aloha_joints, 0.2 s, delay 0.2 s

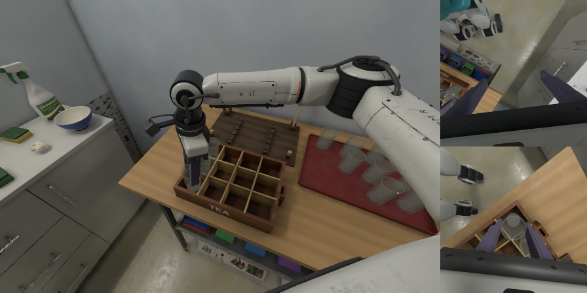R joints 90 21 -93 92 -88 81 -25, 461 -33 99, -1 10 -100, 100 9 0, 54. L joints -5 124 28 114 -50 93 -144, 337 330 322, 0 0 -100, 0 100 0, 128. Torso joints 370. Base. Head -17 46. Camera 147 -24 520, 67 -21 -72, -30 -96 0
[-0.094, 2.169, 0.490, 1.995, -0.881, 1.616, -2.519, 1.00, 1.575, 0.369, -1.631, 1.608, -1.529, 1.422, -0.430, 0.42, 0.370, 0.000, 0.000, 0.000, -0.300, 0.798]

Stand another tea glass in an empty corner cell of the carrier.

[-0.095, 2.170, 0.490, 1.995, -0.880, 1.615, -2.519, 1.00, 1.544, 0.365, -1.649, 1.599, -1.557, 1.394, -0.433, 0.52, 0.370, 0.000, 0.000, 0.000, -0.297, 0.798]
